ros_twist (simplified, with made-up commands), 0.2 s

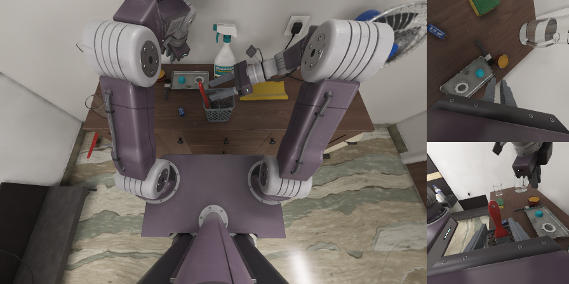R 397 5 179, -4 88 -47, 100 5 0, 56. L 568 185 186, 40 37 -84, 62 57 54, 14. Camera -2 1 656, 36 0 -93, 1 -100 0

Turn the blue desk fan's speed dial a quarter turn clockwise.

right_twist: {linear: {x: 0.014, y: -0.200, z: 0.060}, angular: {x: -0.04, y: 0.04, z: -0.54}}
right_gripper: {position: 0.053}
left_twist: {linear: {x: 0.001, y: -0.002, z: 0.000}, angular: {x: 0.00, y: 0.00, z: 0.00}}
left_gripper: {position: 0.014}
